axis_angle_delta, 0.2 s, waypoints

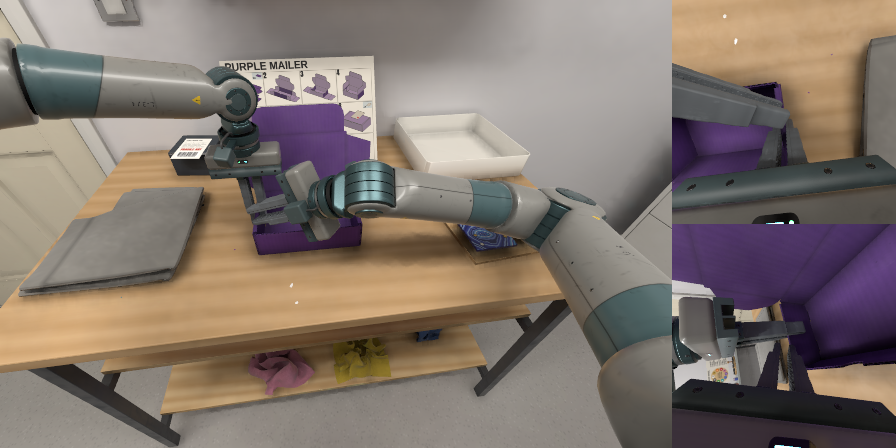R 591 73 87, 48 73 -49, -37 -34 -87, 14. L 633 79 44, 0 0 -100, 3 100 0, 9. Base. Camera 136 -14 458, 73 -11 -67, -16 -99 0

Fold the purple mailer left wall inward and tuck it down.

right position: 0.1 0.2 -1.7; rotation: -0.76 0.65 0.04 0.8; gripper: 1.6
left position: 0.0 0.0 -0.3; rotation: 0.20 0.76 0.62 0.5; gripper: 0.7
